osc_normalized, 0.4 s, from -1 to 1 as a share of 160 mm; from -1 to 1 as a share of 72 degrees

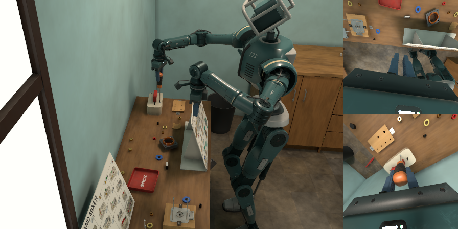R 548 -277 233, 0 -2 -100, 52 85 -2, 29. L 428 298 372, 0 0 -100, -32 -95 0, 13. Base. Camera 684 1620 1275, -9 -82 -56, -99 10 2

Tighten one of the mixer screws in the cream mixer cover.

[-0.007, -0.008, 0.000, 0.001, -0.002, -0.392, 1.00, 0.000, 0.000, 0.000, 0.000, 0.000, 0.000, 0.77, 0.000, 0.000, 0.000]
